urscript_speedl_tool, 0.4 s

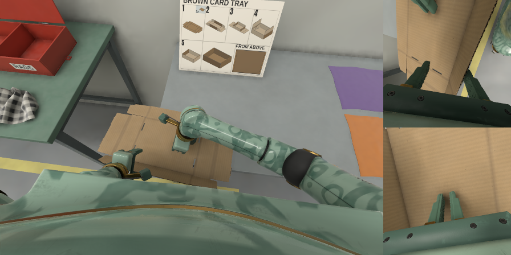R -60 602 234, -33 94 4, 19 3 98, 13. L -189 561 152, 10 86 50, -17 51 -84, 70. Base. Head 7 63. Camera 1400, 0 89 45, 100 0 0

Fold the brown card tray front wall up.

speedl(in_tool([-0.003, -0.001, 0.010, 0.00, 0.00, 0.00]), a=5) # right
rq_move(225) # right
speedl(in_tool([0.000, 0.000, 0.000, 0.00, 0.00, 0.00]), a=5) # left
rq_move(93) # left
set_base([0.000, 0.000, 0.000])
set_head([0.00, 0.00])
